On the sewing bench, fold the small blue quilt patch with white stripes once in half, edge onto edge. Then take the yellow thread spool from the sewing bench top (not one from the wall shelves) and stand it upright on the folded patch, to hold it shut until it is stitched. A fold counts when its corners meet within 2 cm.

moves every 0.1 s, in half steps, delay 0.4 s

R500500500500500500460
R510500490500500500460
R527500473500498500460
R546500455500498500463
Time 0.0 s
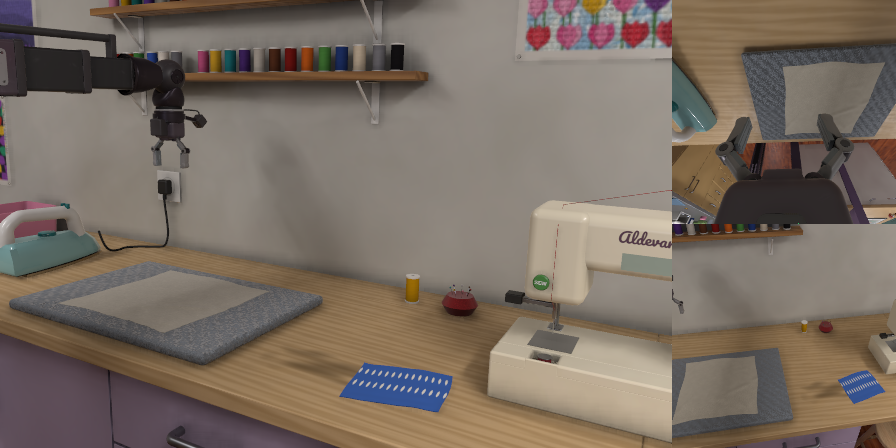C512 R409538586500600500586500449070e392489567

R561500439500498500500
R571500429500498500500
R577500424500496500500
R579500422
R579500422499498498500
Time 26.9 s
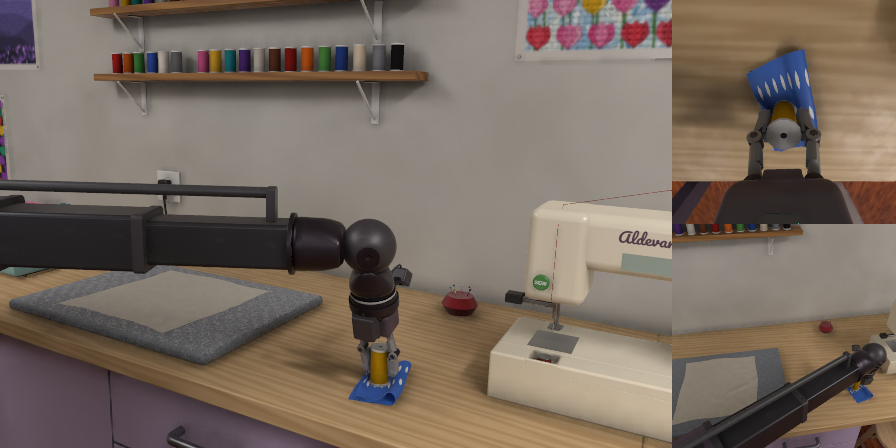C512 R517595455512597523588500452030e486547447

hold
hold
R500496500
R500486500e499486498
R500472500e499472498
R500458500e499462498
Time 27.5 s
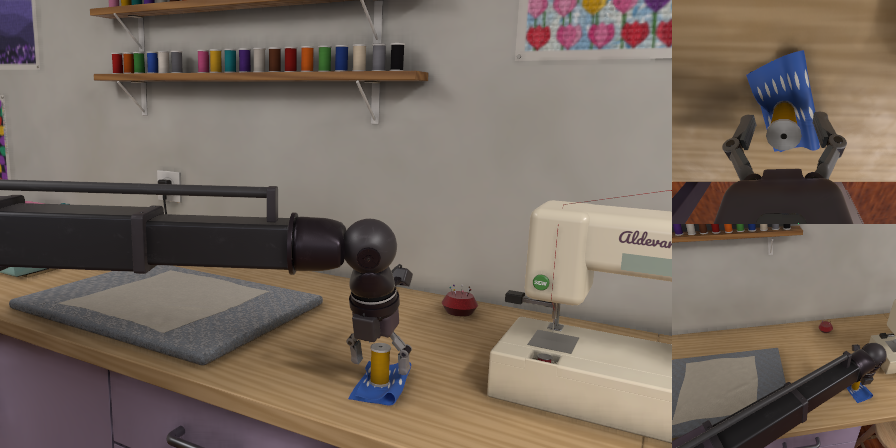C512 R517595455512597523588500452062e486547447

R500446500e497456497
R500440500e496454495
R500442500e497456497
R500442500e499456498
R500442500e499456498
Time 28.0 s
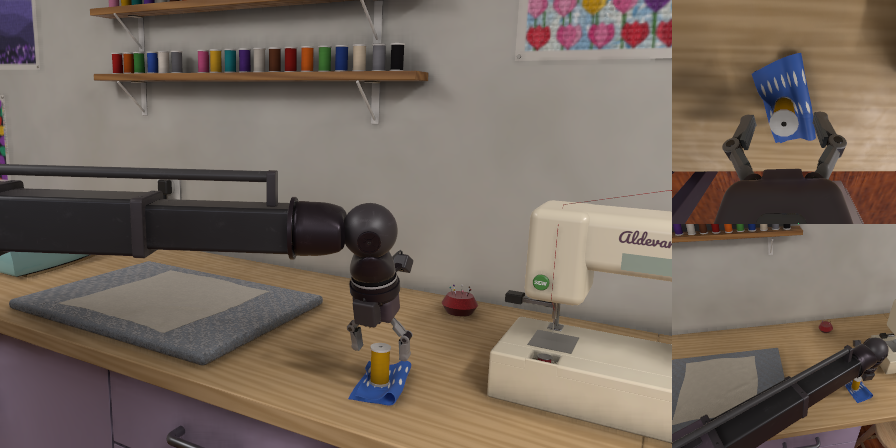C512 R517588455512597523588500452062e486542447

R500444500e500456500
R500444500e500456500
R500444500e500456500
R500452500e501456502
R500466500e501464504
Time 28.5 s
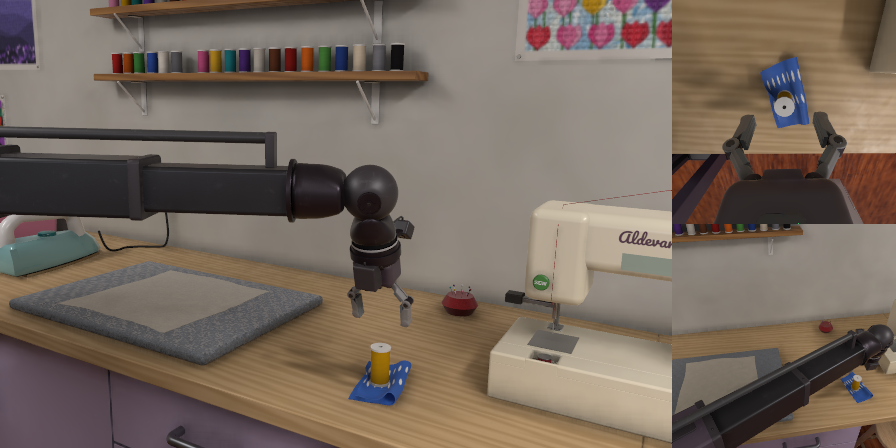C512 R517575455513596524588500452062e486530447

R500484503
hold
R500502500
hold
hold
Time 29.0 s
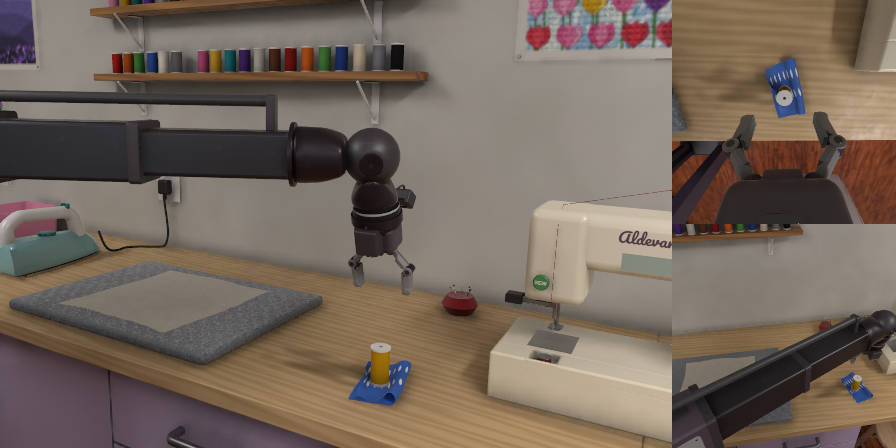C512 R517564455512597523588500452062e486518447

hold
hold
hold
hold
hold
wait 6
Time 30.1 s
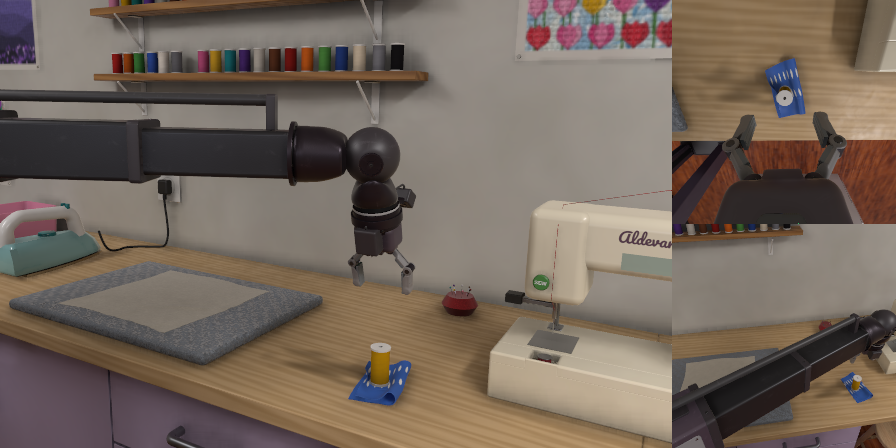C512 R517565455512597523588500452062e486517447

hold
hold
hold
hold
hold
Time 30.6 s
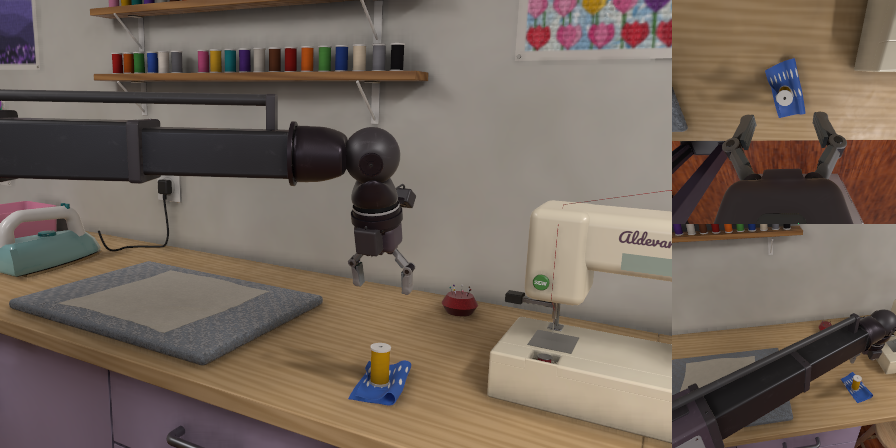C512 R517565455512597523588500452062e486517447

done
